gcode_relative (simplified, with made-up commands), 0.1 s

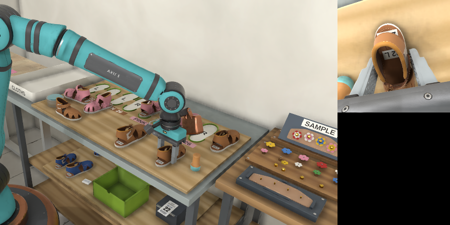R 522 -482 30, 0 0 -100, -8 100 0, 49. Base. Camera -169 -1122 675, 65 61 -45, 71 -71 7

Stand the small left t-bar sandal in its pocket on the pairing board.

G91 G1 X0.0 Y0.0 Z0.0 A0.0 B0.0 C0.0 S44.6
